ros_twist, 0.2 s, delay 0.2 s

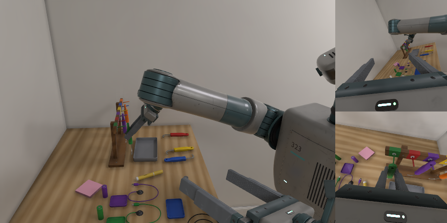R 472 -621 952, 61 -23 -76, -36 -93 0, 24. L 490 23 1172, 21 -97 -7, -94 -19 -29, 128. Base. Camera 744 345 1495, -40 -83 -40, -90 43 1

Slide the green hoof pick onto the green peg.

right_twist: {linear: {x: 0.046, y: -0.018, z: -0.011}, angular: {x: -0.01, y: -0.01, z: 0.00}}
right_gripper: {position: 0.012}
left_twist: {linear: {x: 0.000, y: 0.000, z: 0.000}, angular: {x: 0.00, y: 0.00, z: 0.00}}
left_gripper: {position: 0.128}
cmd_vel: {linear: {x: 0.000, y: 0.000}, angular: {z: 0.00}}
